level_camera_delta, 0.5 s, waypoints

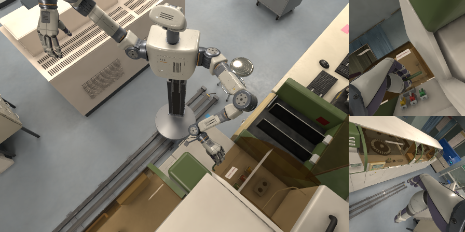R -460 652 618, 0 100 0, -17 0 -99, 96, tips 15 -12 123, 21 106 124, 4 106 125, -13 107 122, -28 104 102. L 232 1176 239, 40 68 -62, -50 73 48, 0, tips 16 -41 123, 21 -57 125, 4 -53 125, -12 -54 121, -27 -58 109. Base. Camera 2374, -1 91 41, 100 1 0

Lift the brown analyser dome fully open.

R498500501 L495482504500500500500t503475487i499514494m501508496r501504499l501503499 B500500500
